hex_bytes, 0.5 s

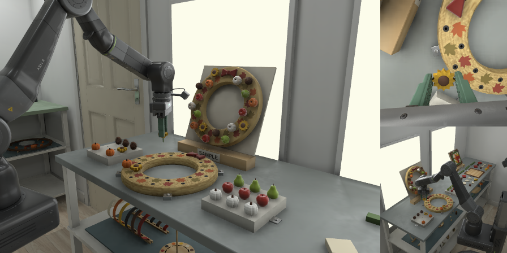R -103 279 1064, 0 100 0, -14 0 -99, 37. Base. Camera 384, 0 23 97, 100 0 0

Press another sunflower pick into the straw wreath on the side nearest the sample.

B85886913800800800C23800800800
